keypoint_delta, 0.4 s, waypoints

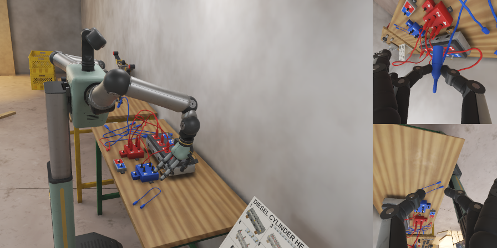R 26 694 1163, -14 98 16, -78 -1 -63, 33, tips 0 -26 145, 23 100 131, 0 25 146, -23 102 129. L -401 724 2073, 57 60 -56, 40 38 83, 10, tips 0 18 143, 23 -81 144, 0 -10 145, -23 -77 145. Base. Camera 1026, 3 38 92, 100 -9 0

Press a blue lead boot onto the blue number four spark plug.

R500500500504500503497500497t500500500i500503497m500500500r500499500 L541424475505454459513454480t500461474i500500500m500551451r500500500 B500500500
